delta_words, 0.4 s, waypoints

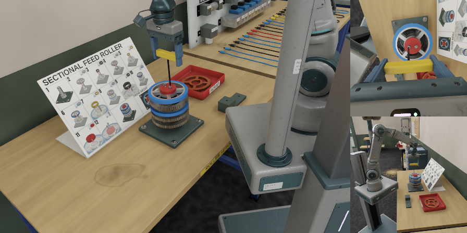R -52 392 850, 1 100 0, -74 1 67, 89. Base. Camera 682, -4 59 80, 100 7 0

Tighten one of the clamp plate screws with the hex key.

R down 2 ccw 13 close 10
